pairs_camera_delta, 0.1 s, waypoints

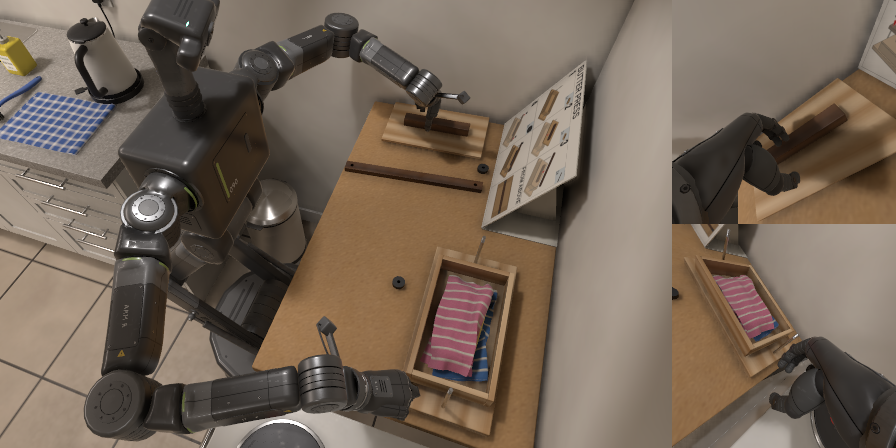R 92 322 863, 6 58 81, 99 -16 4, 40, tips 15 19 124, 23 74 126, 6 74 125, -10 40 66, -22 39 60. L 282 -311 1388, 6 58 81, -32 78 -54, 50, tips 15 -15 125, 23 -80 125, 6 -79 125, -10 -40 66, -21 -39 60. Base. Camera 1045, -6 -58 -81

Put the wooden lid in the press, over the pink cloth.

R: position x=+0 y=-1 z=+0 grip=-1 thumb thumb_x=+0 thumb_y=+0 thumb_z=+0 index index_x=+0 index_y=+0 index_z=+0 middle middle_x=+0 middle_y=+0 middle_z=+0 ring ring_x=+0 ring_y=+0 ring_z=+0 little little_x=+0 little_y=-1 little_z=-1 | L: position x=+22 y=-24 z=+15 rotation rx=+0.0 ry=+0.1 rz=+0.0 thumb thumb_x=+0 thumb_y=+0 thumb_z=+0 index index_x=+0 index_y=+0 index_z=+0 middle middle_x=+0 middle_y=+0 middle_z=+0 ring ring_x=+0 ring_y=+0 ring_z=+0 little little_x=+0 little_y=+0 little_z=+0 | base forward=+0 left=+0 turn_left=+0.0
